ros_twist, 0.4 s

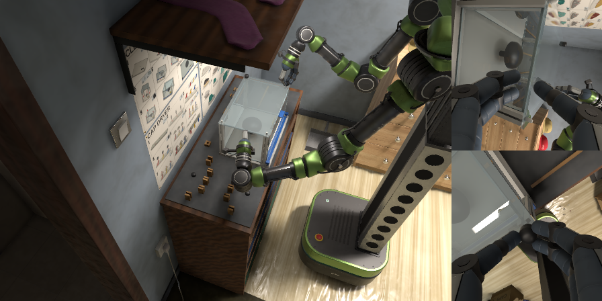R 529 -171 1061, -1 0 -100, -50 -87 0, 12, tips 0 -16 145, 12 14 146, -12 13 146. L 605 240 1041, 27 -87 -41, 10 -40 91, 16, tips 0 17 145, 12 -16 147, -12 -16 146. Base. Camera 327 1165 2105, 24 -60 -76, -93 -36 0

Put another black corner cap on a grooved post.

right_twist: {linear: {x: 0.001, y: 0.001, z: -0.016}, angular: {x: 0.00, y: 0.00, z: 0.00}}
right_gripper: {position: 0.001}
right_thumb: {thumb_x: 0.000, thumb_y: 0.000, thumb_z: 0.000}
right_index: {index_x: 0.000, index_y: 0.000, index_z: 0.000}
right_middle: {middle_x: 0.000, middle_y: 0.000, middle_z: 0.000}
left_twist: {linear: {x: 0.000, y: 0.000, z: 0.000}, angular: {x: 0.00, y: 0.00, z: 0.00}}
left_gripper: {position: 0.015}
left_thumb: {thumb_x: 0.000, thumb_y: 0.000, thumb_z: 0.000}
left_index: {index_x: 0.000, index_y: 0.000, index_z: 0.000}
left_middle: {middle_x: 0.000, middle_y: 0.000, middle_z: 0.000}
cmd_vel: {linear: {x: 0.000, y: 0.000}, angular: {z: 0.000}}
